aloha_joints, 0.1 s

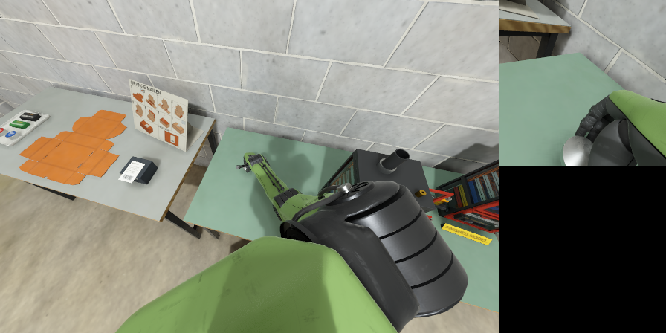R joints 18 9 52 -34 25, 567 -265 763, 4 10 -99, 92 -39 0, 42, tips 15 18 124, 23 74 125, 6 75 125, -10 37 59. Torso joints 843. Base. Head -29 58. Camera 111 -33 1584, 46 -25 -85, -48 -88 0
[0.312, 0.164, 0.916, -0.594, 0.434, 0.44, 0.015, 0.018, 0.124, 0.023, 0.074, 0.125, 0.006, 0.075, 0.125, -0.010, 0.037, 0.059, 0.843, 0.000, 0.000, 0.000, -0.501, 1.013]

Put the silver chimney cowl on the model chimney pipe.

[0.277, 0.171, 1.041, -0.686, 0.441, 0.28, 0.017, 0.049, 0.116, 0.022, 0.059, 0.122, 0.006, 0.059, 0.120, -0.010, 0.037, 0.059, 0.843, 0.000, 0.000, 0.000, -0.499, 1.010]
